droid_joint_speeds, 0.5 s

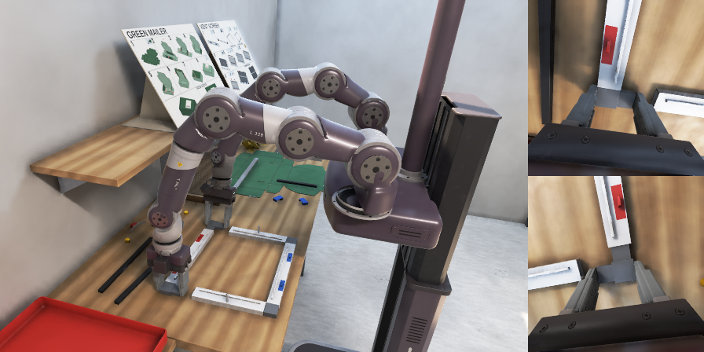R joints -14 57 27 72 35 24 72, 490 -29 20, 1 25 -97, 100 -2 0, 56. L joints 12 73 -7 93 -3 21 80, 494 284 19, 0 2 -100, -100 1 0, 56. Torso joints 839. Base. Camera 119 900 681, 21 -87 -44, -97 -25 4

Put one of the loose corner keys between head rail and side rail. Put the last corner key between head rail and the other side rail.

[-0.02, 0.01, 0.02, -0.04, 0.10, 0.02, -0.08, 0.51, -0.02, 0.00, 0.01, 0.00, 0.13, 0.01, -0.11, 0.51, 0.000, 0.000, 0.000, 0.000]
